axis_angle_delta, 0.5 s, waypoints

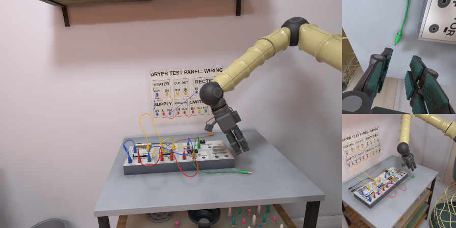R 525 -129 113, -39 -25 -89, 54 -84 0, 33. Camera 176 597 499, 66 -68 -30, -73 -68 -6

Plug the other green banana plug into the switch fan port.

position: -1.7 0.1 -4.1; rotation: -0.35 0.67 -0.66 4.6; gripper: 3.4
